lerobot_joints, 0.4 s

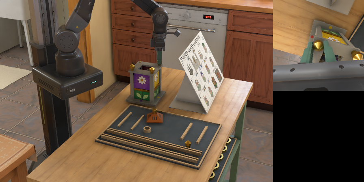R joints -51 35 95 0 50 3, 394 310 195, 0 0 -100, 74 -67 0, 24. Torso joints 487. Base. Camera 1669 -991 958, -66 59 -46, 67 74 -1
{"j1.pos": -51.0, "j2.pos": 35.0, "j3.pos": 95.0, "j4.pos": 0.0, "j5.pos": 49.8, "j6.pos": 3.2, "grip.pos": 22, "t1.pos": 487.1, "forward.pos": 0.0, "left.pos": 0.0, "turn_left.pos": 0.0}

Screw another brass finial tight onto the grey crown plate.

{"j1.pos": -51.0, "j2.pos": 35.2, "j3.pos": 94.8, "j4.pos": -0.2, "j5.pos": 49.9, "j6.pos": 56.5, "grip.pos": 0, "t1.pos": 487.1, "forward.pos": 0.0, "left.pos": 0.2, "turn_left.pos": 0.0}
